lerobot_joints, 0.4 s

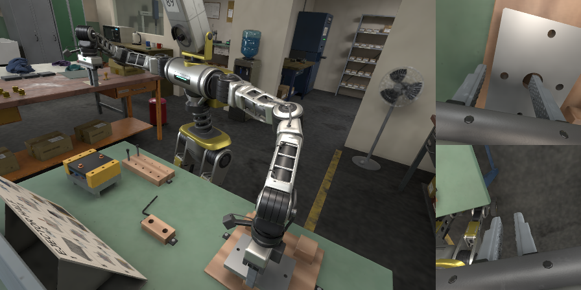R joints 88 72 -62 112 -80 115 29, 365 -340 292, 0 0 -100, 23 -97 0, 17. L joints 88 84 -108 59 101 -72 -100, 336 658 70, 0 0 -100, -95 -30 0, 59. Torso joints 467. Base. Camera 667 821 590, -62 -63 -47, -74 66 9
{"right_j1.pos": 88.3, "right_j2.pos": 72.1, "right_j3.pos": -61.8, "right_j4.pos": 112.1, "right_j5.pos": -79.7, "right_j6.pos": 114.6, "right_j7.pos": 28.8, "right_grip.pos": 16, "left_j1.pos": 87.8, "left_j2.pos": 84.1, "left_j3.pos": -108.4, "left_j4.pos": 58.8, "left_j5.pos": 100.9, "left_j6.pos": -72.5, "left_j7.pos": -99.6, "left_grip.pos": 54, "t1.pos": 466.6, "forward.pos": 0.0, "left.pos": 0.0, "turn_left.pos": 0.0}

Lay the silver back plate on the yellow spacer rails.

{"right_j1.pos": 88.3, "right_j2.pos": 72.1, "right_j3.pos": -61.8, "right_j4.pos": 112.1, "right_j5.pos": -79.7, "right_j6.pos": 114.6, "right_j7.pos": 28.8, "right_grip.pos": 16, "left_j1.pos": 86.2, "left_j2.pos": 83.7, "left_j3.pos": -109.0, "left_j4.pos": 58.9, "left_j5.pos": 101.5, "left_j6.pos": -70.3, "left_j7.pos": -99.8, "left_grip.pos": 54, "t1.pos": 466.6, "forward.pos": 0.0, "left.pos": 0.0, "turn_left.pos": 0.0}
